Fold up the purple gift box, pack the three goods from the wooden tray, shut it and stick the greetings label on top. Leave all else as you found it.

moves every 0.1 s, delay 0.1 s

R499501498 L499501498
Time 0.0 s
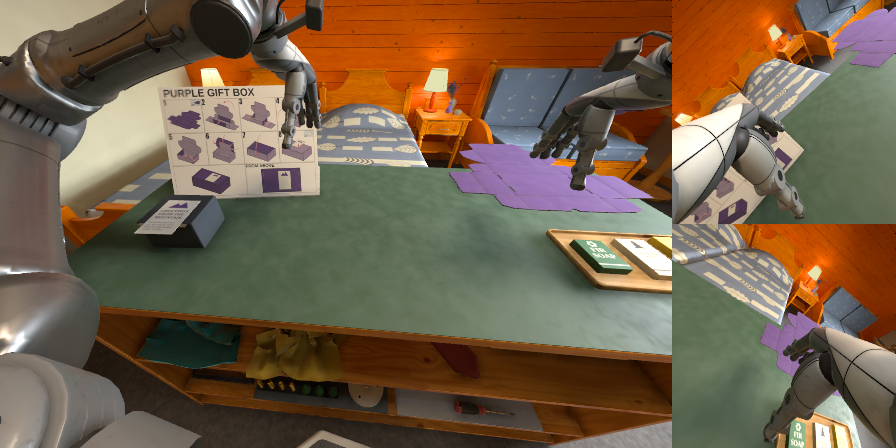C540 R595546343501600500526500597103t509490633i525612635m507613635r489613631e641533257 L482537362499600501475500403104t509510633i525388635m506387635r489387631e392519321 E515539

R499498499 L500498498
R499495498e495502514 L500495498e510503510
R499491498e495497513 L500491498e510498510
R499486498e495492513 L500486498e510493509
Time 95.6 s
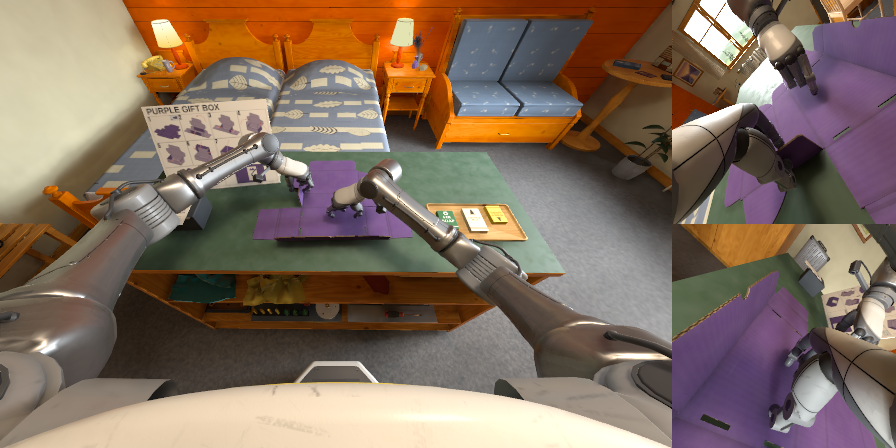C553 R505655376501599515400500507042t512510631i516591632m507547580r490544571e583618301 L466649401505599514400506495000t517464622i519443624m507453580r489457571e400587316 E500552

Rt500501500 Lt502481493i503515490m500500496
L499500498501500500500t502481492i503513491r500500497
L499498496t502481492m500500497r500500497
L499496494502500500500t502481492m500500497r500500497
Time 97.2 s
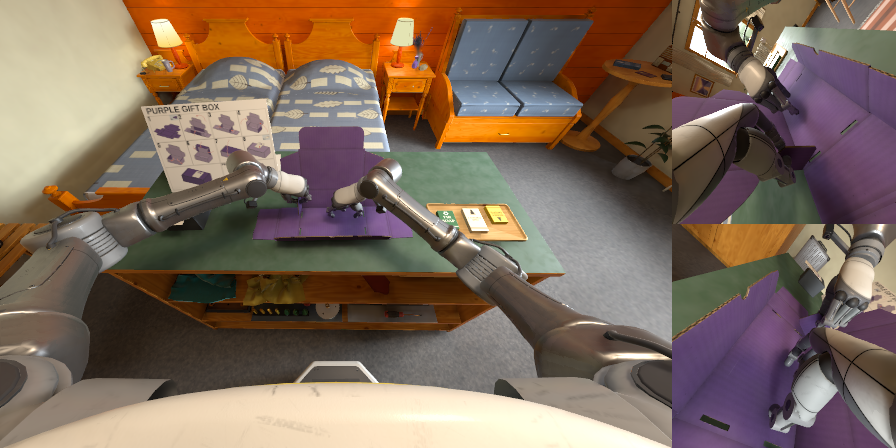C553 R505655376501599515400500507042t512510630i516591631m507547580r490544571e583618300 L466645382503593536400505495000t518459622i520446622m507451568r489453560e379590301 E500552

L499507492501500500500t501483493
Lt501483493
Lt501483493
Ri502511502 L499503499t501487494i502512492
Rt500501500 L499501501499500500500t500495498i500505497
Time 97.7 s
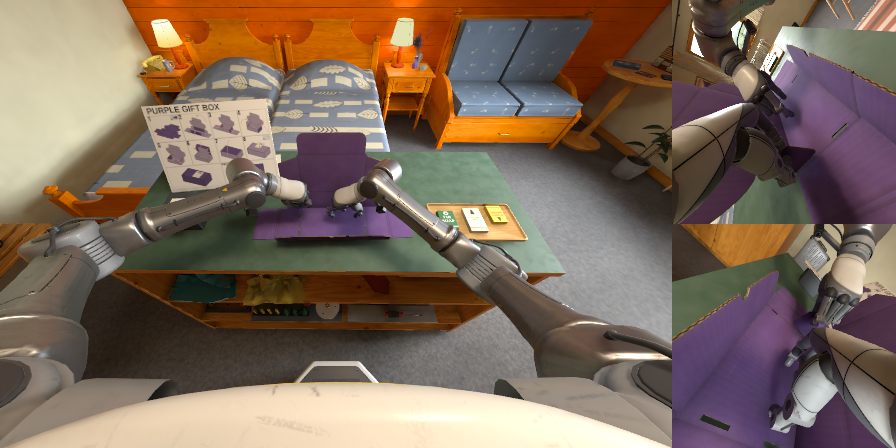C553 R505655376501599515400500507042t512510630i516591632m507547580r490544571e583618301 L466646380503592538400505495000t518459622i520446622m507451568r489453560e378593298 E500552

L499498504498500500500t500501500i500499500
L499498507497500500500
L499498508496500500500t500501500
L499494505i500499500
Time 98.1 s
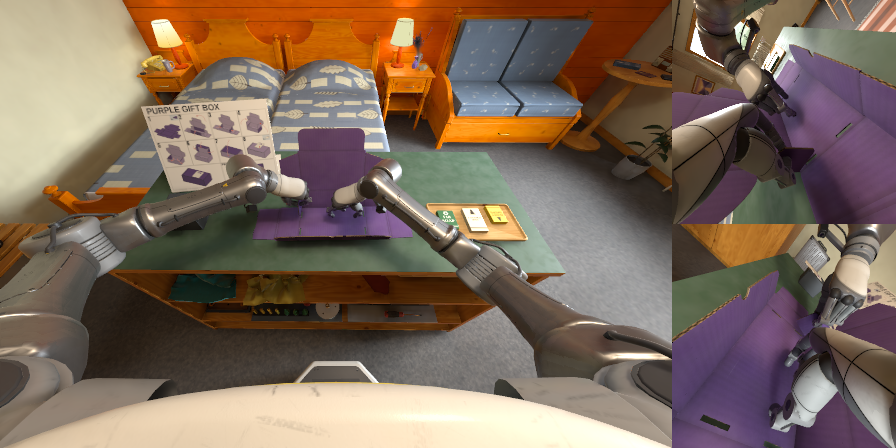C553 R505655376501599515400500507041t512511630i516591632m507547580r490544571e583618301 L466645382503593536400505495000t518461622i520444623m507451568r489453560e379591300 E500552

L498489500498500499500t500502500i500498500e504489510
L493484489499498498500t499506500i499491500m500501503r500501503
Ri503511502 L486483478499495496500t498509500i498487500m500501506r500501505
Rt500499500 L482486474497492494500t498511500i498486501m500500506r500501506
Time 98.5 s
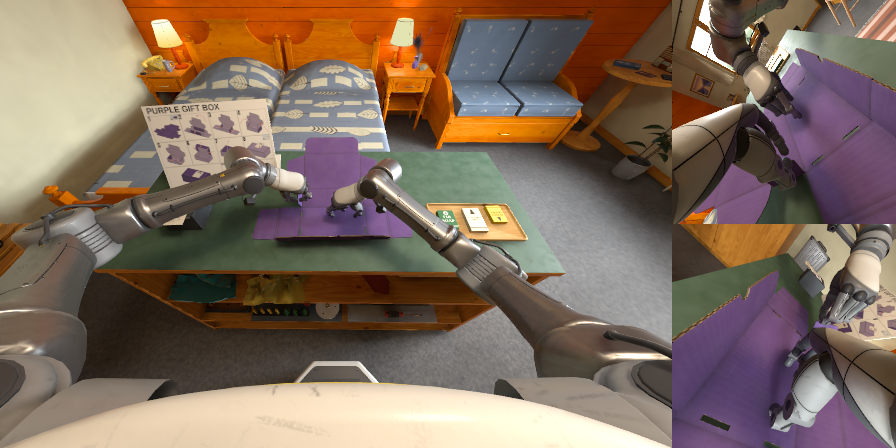C553 R504655376501599515400500507041t512511630i516591632m507547580r490544571e582618301 L466640381504594534400506494002t517464622i520441623m507452568r489453561e377587300 E500552

L480490477495490491500t498511500i498488501m500500507r500501506
L481496486493489489500t498511501i498489501m500500506r500502505
L482503494491488489500t498511504i498489501m500501505r500502504
L482506498490487489500t498512507i499489504
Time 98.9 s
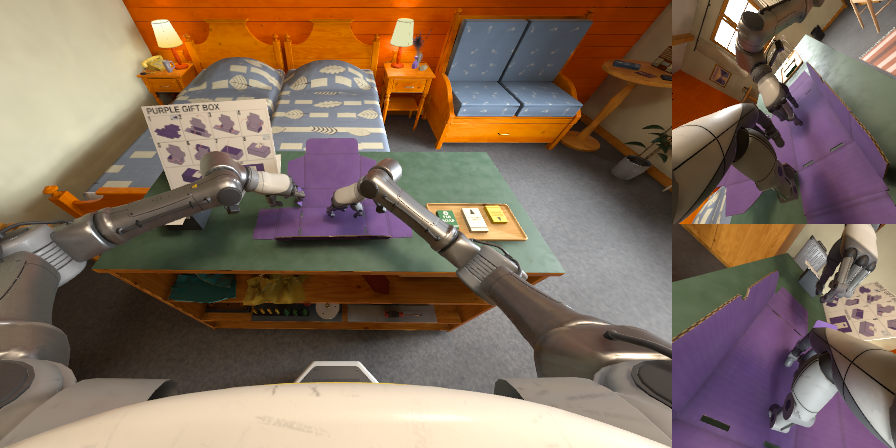C553 R505655376501599515400500507042t512510630i516591632m507547580r490544571e583618301 L459634372510595529403517480024t515478622i517423624m507452577r489455569e367587290 E500552

L482507499490487488500t497514509i500490507
L482507498490487488500t498509507i500490509
Ri503512501 L482507497490487488500t498511504i500491507
L482506497491487488500t498509501i500491503
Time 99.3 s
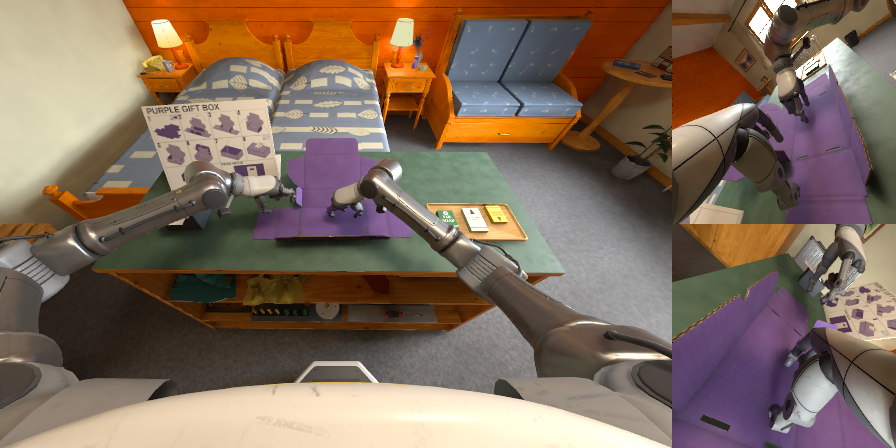C553 R505655376501599515400500507042t512510630i516591632m507547580r490544571e583618301 L453636370522596518413528460047t511494632i516408632m507453580r489457571e363588283 E500552

L482507498491487488500t498510500i500490501
L483507498491488488500t499508500i500489500
L484507498490488489500t499506500
L486507500490487489500i500496500
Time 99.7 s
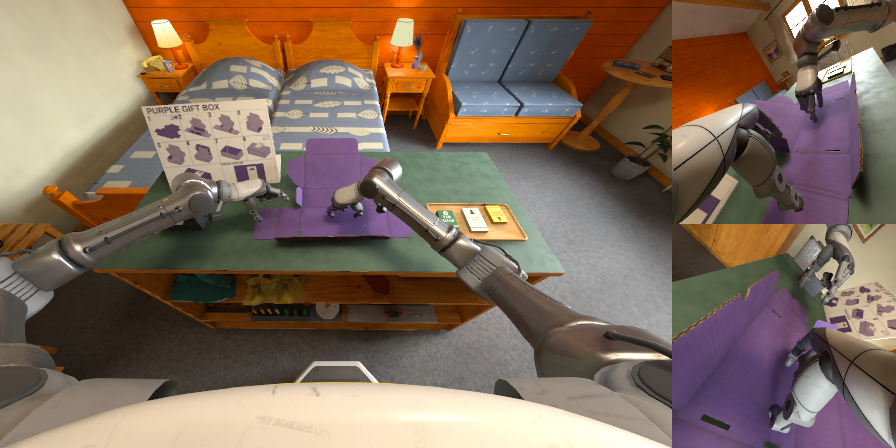C553 R505655376501599515400500507042t512510630i516591632m507547580r490544571e583618301 L446638369536593511427535441066t509506634i516394635m507453580r489457571e360590276 E500552

L490507503491487488500
L495509505491487488500t500499500
L498509508490487489500
L501509509490487489500
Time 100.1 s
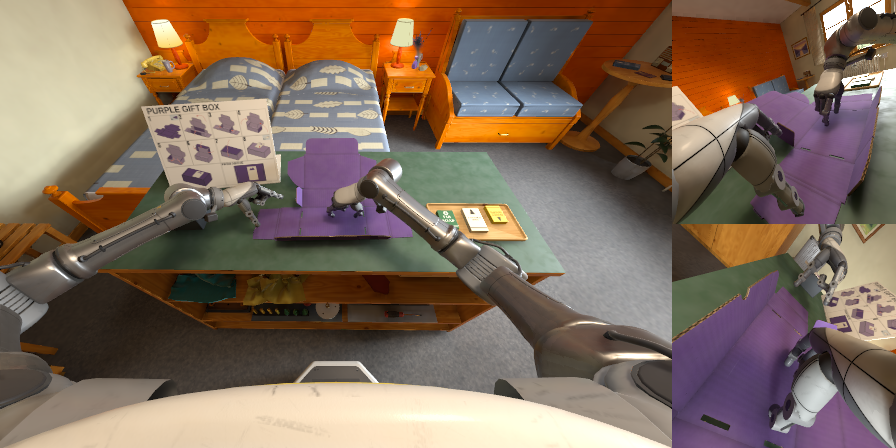C553 R505655376501599515400500507042t512510630i516591632m507547580r490544571e583618301 L443640370549587506446536424070t509508634i516391635m507453580r489457571e359593271 E500552

L501509509491487488500
L501510508491487488500
L501509509491487488500
L501509509491487489500
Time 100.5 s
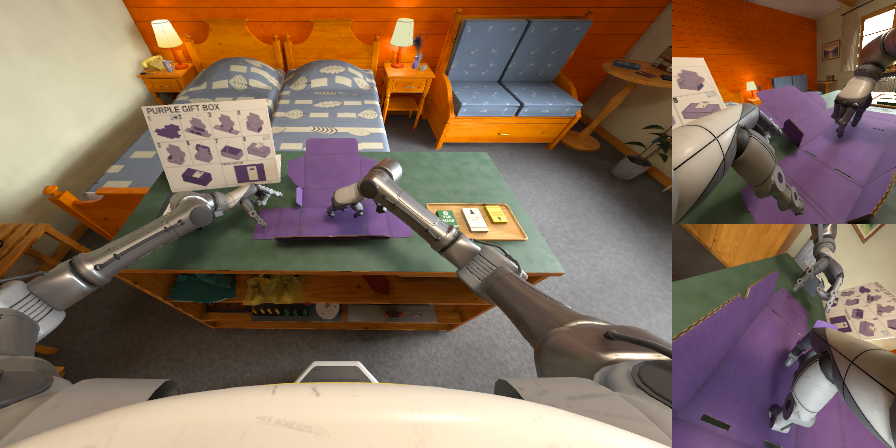C553 R505655376501599515400500507042t512510630i516591632m507547580r490544571e583618301 L444642373562578505467532411069t509507634i516392635m507453580r489457571e362600270 E500552

L502509509491487489500
L502510508491487488500
L502509508491487488500
L502509508491487488500
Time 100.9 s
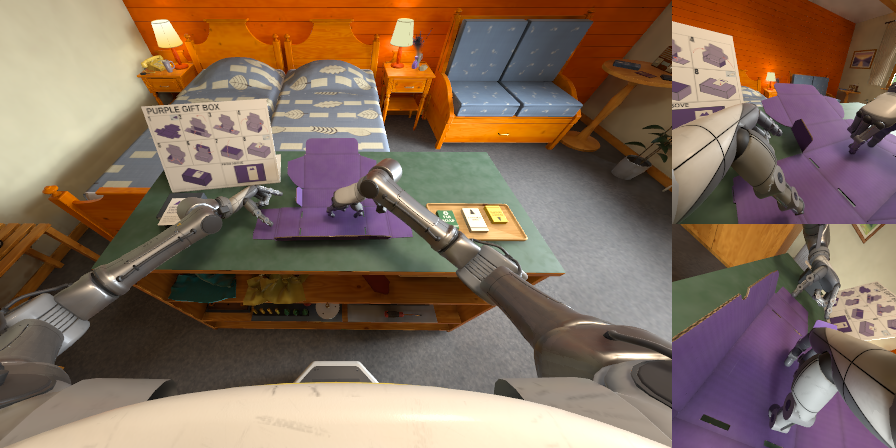C553 R505655376501599515400500507042t512510630i516591632m507547580r490544571e583618301 L446645377573568507489523403069t509507634i516392635m507453580r489457571e368609267 E500552

L503509508491487489500
L506511508491488490500
L512511509492490491500
L519512510494491492500
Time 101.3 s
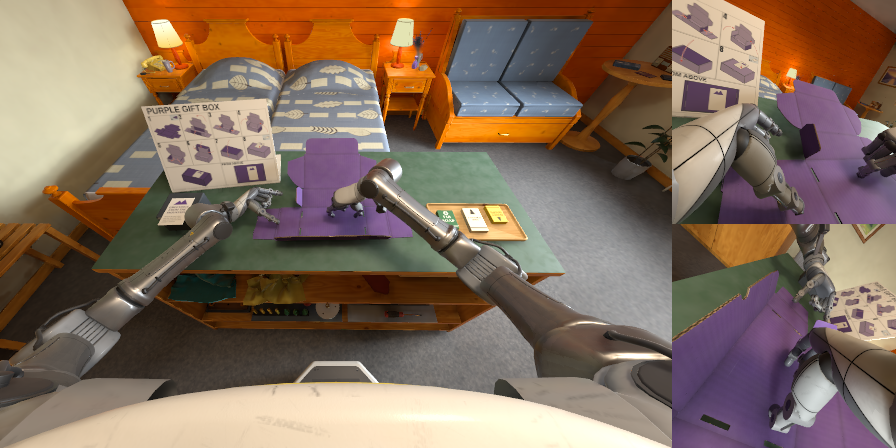C553 R505655376501599515400500507042t512510630i516591632m507547580r490544571e583618301 L448647381582556513509510401069t509507634i516392635m507453580r489457571e377620264 E500552

L525513510495492494500
L529513510495493495500
L529513510496494495500
L527509507498496496500
